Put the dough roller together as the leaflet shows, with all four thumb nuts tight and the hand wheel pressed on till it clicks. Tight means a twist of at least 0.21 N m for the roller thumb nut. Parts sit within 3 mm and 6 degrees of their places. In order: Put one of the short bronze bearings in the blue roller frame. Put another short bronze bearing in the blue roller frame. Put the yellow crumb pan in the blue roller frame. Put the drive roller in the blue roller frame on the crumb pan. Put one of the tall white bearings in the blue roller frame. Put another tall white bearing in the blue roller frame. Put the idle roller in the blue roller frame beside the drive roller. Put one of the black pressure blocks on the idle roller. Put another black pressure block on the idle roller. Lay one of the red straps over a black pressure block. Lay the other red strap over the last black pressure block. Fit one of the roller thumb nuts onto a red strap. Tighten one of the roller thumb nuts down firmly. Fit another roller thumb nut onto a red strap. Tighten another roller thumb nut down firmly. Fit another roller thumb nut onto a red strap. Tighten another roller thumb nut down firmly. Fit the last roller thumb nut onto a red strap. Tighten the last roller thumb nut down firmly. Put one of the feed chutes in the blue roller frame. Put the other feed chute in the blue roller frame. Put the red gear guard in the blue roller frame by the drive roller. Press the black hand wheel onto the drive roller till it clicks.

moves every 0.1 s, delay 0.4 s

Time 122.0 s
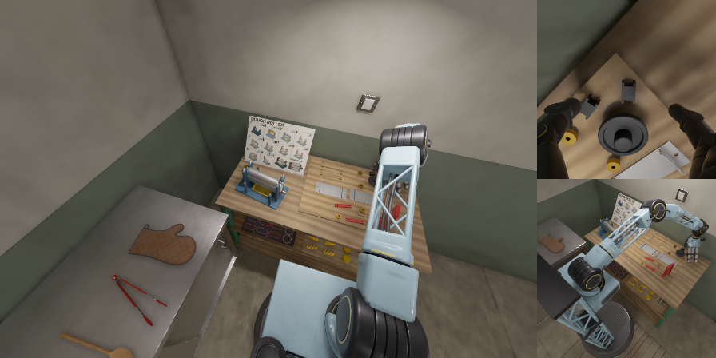C552 R682714426501600499543499410119t500426676i530625657m500568678r470624657e608593356 E517552

Rt500508500m500488495
Rt500509500m500488490
Rt500510500m500489486
Rt500510500m500490487
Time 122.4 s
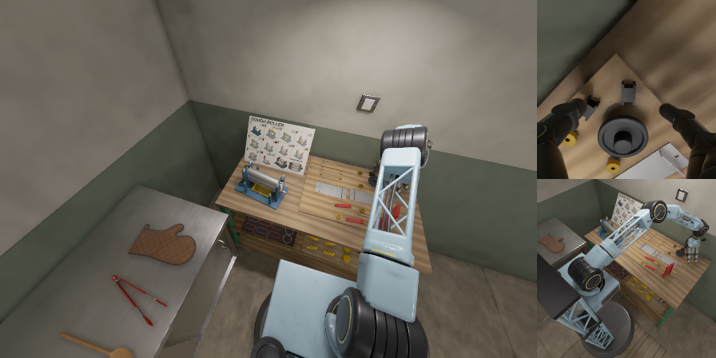C552 R682714426501600500543499410100t500433676i530625657m500557678r470624657e609594356 E517552

Rt500509498m500491492
Rt500510493m500497497
Rt500511487m500497499
Rt500511484m500496500
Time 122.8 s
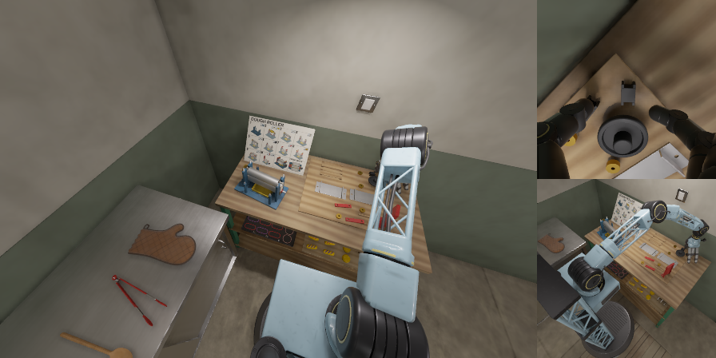C552 R682714426501600500543499410072t500444676i530625657m500539668r470624657e609594356 E517552

R503504499501499500500t500510489
R504507499502498500500t500509494
R506511499t500502502m500498499
R507513501501499500500t500497504i500497503m500495498r500497503
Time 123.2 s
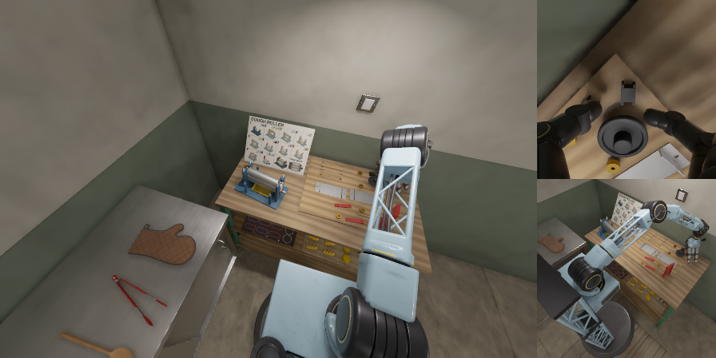C552 R682714426501600500543499410051t500457670i530625657m500531660r470624657e609594356 E517552

R506514502t500496500i500500501m500501500r500501500
R505512502t500501498m500501501
R503509501i500501499r500501499
R502506501
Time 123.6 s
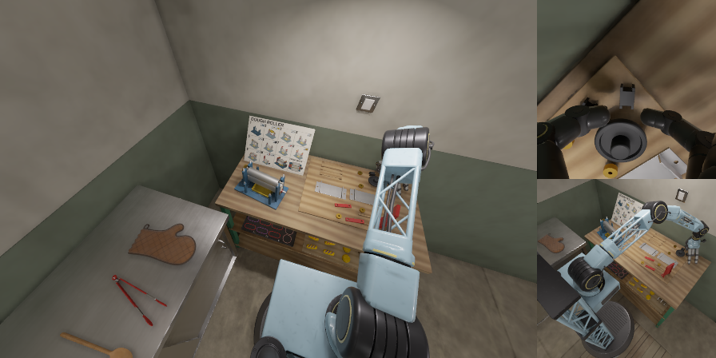C552 R683716426501600502545501411036t500468658i530625657m500527660r470624657e610594356 E517552

Rt500503500
Rt500504500
Rr500502498
hold
